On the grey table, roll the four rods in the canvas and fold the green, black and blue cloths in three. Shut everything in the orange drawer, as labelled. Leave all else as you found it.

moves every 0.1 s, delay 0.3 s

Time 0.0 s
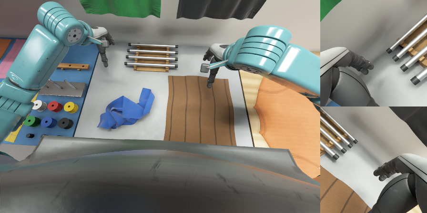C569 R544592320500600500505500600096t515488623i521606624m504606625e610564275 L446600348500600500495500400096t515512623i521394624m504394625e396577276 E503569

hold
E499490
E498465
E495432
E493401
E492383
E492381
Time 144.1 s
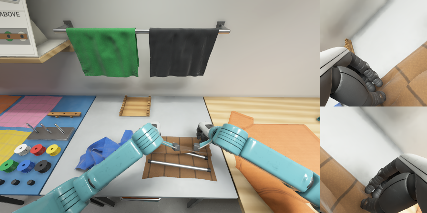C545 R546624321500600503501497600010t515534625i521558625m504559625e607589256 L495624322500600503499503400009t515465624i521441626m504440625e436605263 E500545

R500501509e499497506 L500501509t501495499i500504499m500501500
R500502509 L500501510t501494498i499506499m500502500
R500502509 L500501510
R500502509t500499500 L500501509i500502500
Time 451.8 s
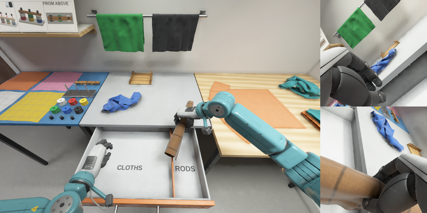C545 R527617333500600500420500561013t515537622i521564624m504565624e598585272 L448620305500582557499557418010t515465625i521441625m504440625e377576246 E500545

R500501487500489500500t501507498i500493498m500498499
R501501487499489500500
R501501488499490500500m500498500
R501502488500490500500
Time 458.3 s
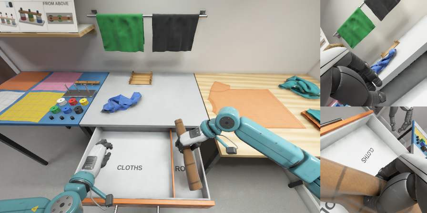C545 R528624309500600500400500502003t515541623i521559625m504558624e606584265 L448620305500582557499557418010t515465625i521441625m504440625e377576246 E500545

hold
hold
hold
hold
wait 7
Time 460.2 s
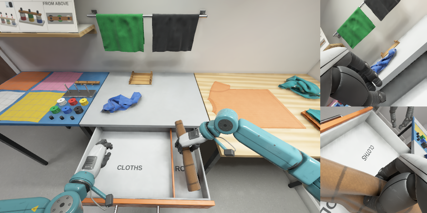C545 R528627308502600500400502506003t515541623i521559625m504558624e605585264 L448620305500582557499557418010t515465625i521441625m504440625e377576246 E500545

R499508500500503499500
R499509500499503498500
R498509500
R498508499500501498500
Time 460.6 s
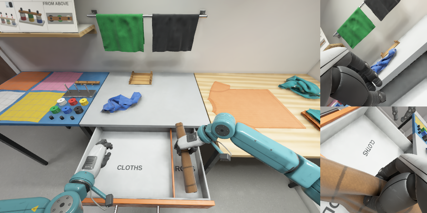C545 R527631308504600500401504512003t515541623i521559625m504558624e605586263 L448620305500582557499557418010t515465625i521441625m504440625e377576246 E500545

R498508499500502498500
R498508500
R499509501500502499500
R499509500500502498500
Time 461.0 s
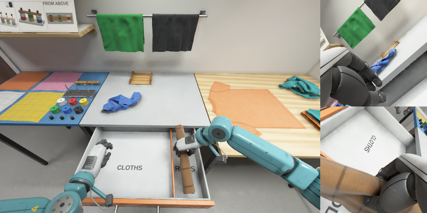C545 R527635308507600499401507515003t515541623i521559625m504558624e603588263 L448620305500582557499557418010t515465625i521441625m504440625e377576246 E500545

R498507500
R499504500500501499500
hold
hold
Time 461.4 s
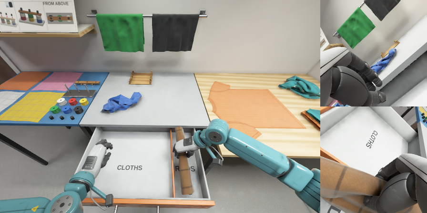C545 R526639308509600498402510518003t515541623i521559625m504558624e602589263 L448620305500582557499557418010t515465625i521441625m504440625e377576246 E500545

hold
hold
hold
hold
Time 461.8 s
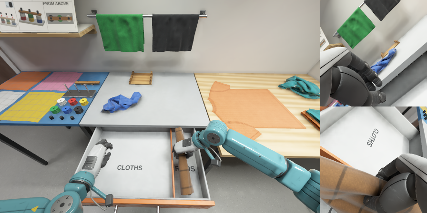C545 R526640308510599498402510519003t515541623i521559625m504558624e601590263 L448620305500582557499557418010t515465625i521441625m504440625e377576246 E500545

hold
hold
hold
hold
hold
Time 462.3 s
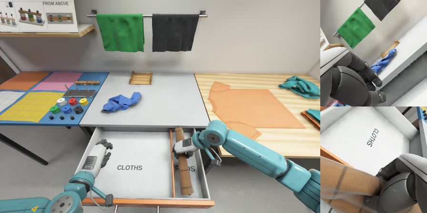C545 R526640308510599498402510519003t515541623i521559625m504558624e601590263 L448620305500582557499557418010t515465625i521441625m504440625e377576246 E500545

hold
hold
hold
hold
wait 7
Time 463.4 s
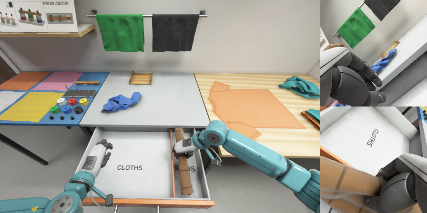C545 R526640308510599498402510519003t515541623i521559625m504558624e601590263 L448620305500582557499557418010t515465625i521441625m504440625e377576246 E500545

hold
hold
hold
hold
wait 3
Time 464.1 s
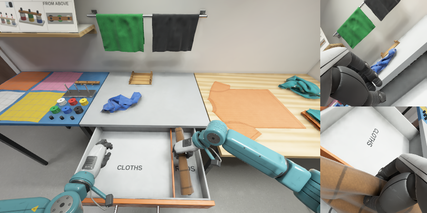C545 R526640308510599498402510519003t515541623i521559625m504558624e601590263 L448620305500582557499557418010t515465625i521441625m504440625e377576246 E500545

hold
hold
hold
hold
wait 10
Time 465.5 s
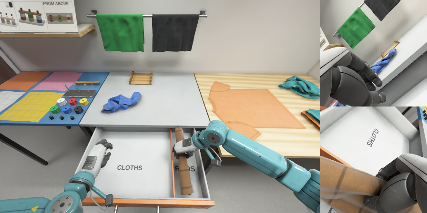C545 R526640308510599498402510519003t515541623i521559625m504558624e601590263 L448620305500582557499557418010t515465625i521441625m504440625e377576246 E500545

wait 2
R499501500
R500503500500499500500
R500505500
R500505500
R500505499500500499500
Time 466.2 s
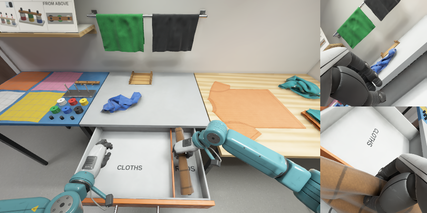C545 R526640308510599498402510519003t515541623i521559625m504558624e601590263 L448620305500582557499557418010t515465625i521441625m504440625e377576246 E500545

R500505500500499499500
R500505500
R501505500
R501505500500500499500
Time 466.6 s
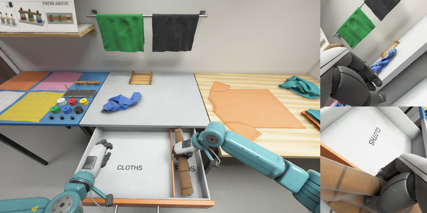C545 R526643308511599498402511518003t515541623i521559625m504558624e601591262 L448620305500582557499557418010t515465625i521441625m504440625e377576246 E500545

R501505500500499499500
R501504500
R502505500500499500500
R502505500500499500500
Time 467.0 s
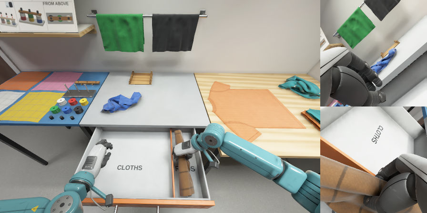C545 R527645308512599498402512517003t515541623i521559625m504558624e600591262 L448620305500582557499557418010t515465625i521441625m504440625e377576246 E500545

R502505500
R502504500500499500500
R503504500500498500500
R503505500
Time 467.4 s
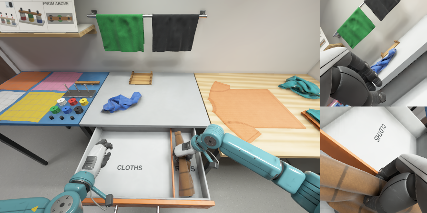C545 R527648308512599498402512515003t515541622i521559625m504558624e600591262 L448620305500582557499557418010t515465625i521441625m504440625e377576246 E500545

R502505499500499500500
R502505499
R502505500500499500500
R502505500
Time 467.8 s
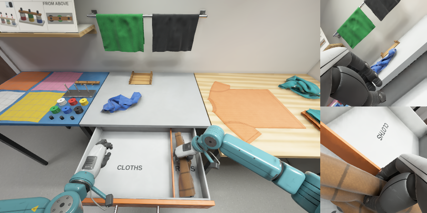C545 R528650308512599499402512513003t515541622i521559625m504558624e600592262 L448620305500582557499557418010t515465625i521441625m504440625e377576246 E500545

R502504500500499500500
R502504500500499500500
R502504500500499500500
R500499500500500500500
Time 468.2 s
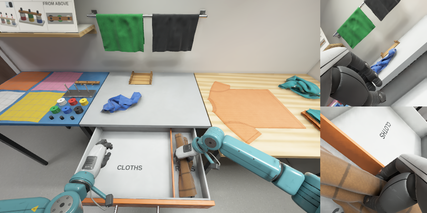C545 R529652308512599499401512512002t515541622i521559625m504558623e600592261 L448620305500582557499557418010t515465625i521441625m504440625e377576246 E500545

hold
hold
hold
hold
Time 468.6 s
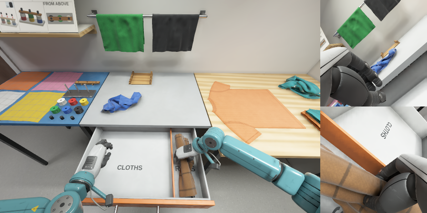C545 R530652308512599499401512511003t515540623i521559625m504558624e600592261 L448620305500582558499558418010t515465625i521441625m504440625e377577246 E500545

hold
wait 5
R500497500498500503500
R500494500497500507500
R500493500497500509500
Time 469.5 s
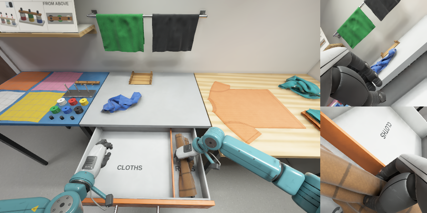C545 R529652308512599499401512511003t515540623i521559625m504558624e600592261 L448620305500582558499558418010t515465625i521441625m504440625e377576246 E500545

R499492500497500509500
R499492500496500508500
R499493500496500508500
R499494500497500509500
